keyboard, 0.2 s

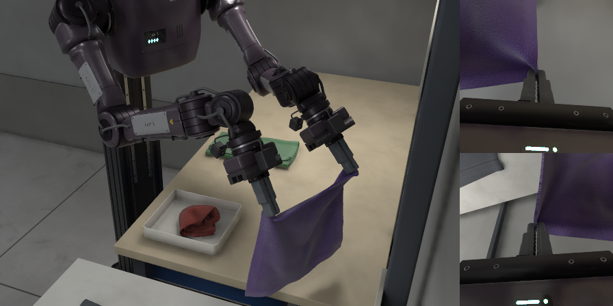R 80 603 820, 36 81 -46, 66 13 74, 3. L 263 604 980, 52 71 -47, 79 -19 59, 3. Base. Camera 1737, 0 50 86, 100 0 0

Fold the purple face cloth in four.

R> x3 L> x3
